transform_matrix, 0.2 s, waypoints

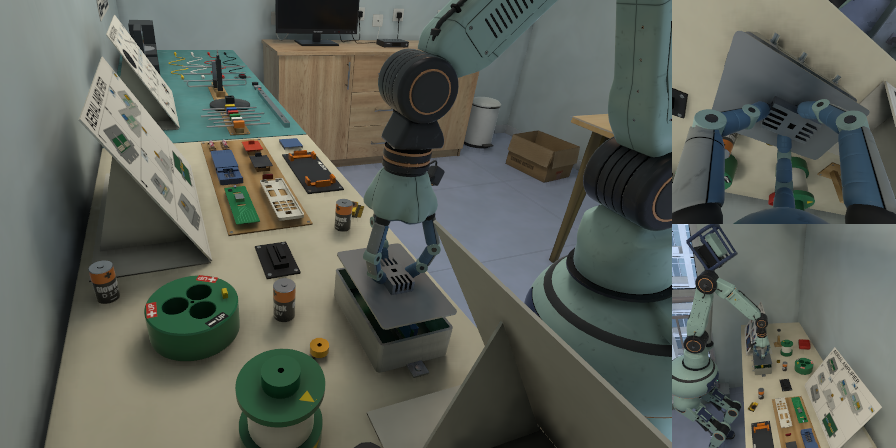R 332 118 918, -1 4 -100, -40 91 4, 36, tips 0 -26 145, 22 13 146, -22 13 146. Base. Camera 401 634 1287, 2 -86 -51, -100 -6 6
matrix: -0.915 -0.404 -0.006 0.332 -0.404 0.914 0.045 0.118 -0.012 0.043 -0.999 0.918; gripper: 0.036; thumb: 0.000 -0.026 0.145; index: 0.022 0.013 0.146; middle: -0.022 0.013 0.146
base: 0.000 0.000 0.000

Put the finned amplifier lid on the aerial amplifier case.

matrix: -0.915 -0.404 -0.006 0.332 -0.404 0.914 0.045 0.118 -0.013 0.043 -0.999 0.918; gripper: 0.020; thumb: 0.000 -0.019 0.142; index: 0.001 0.006 0.137; middle: -0.001 0.007 0.136
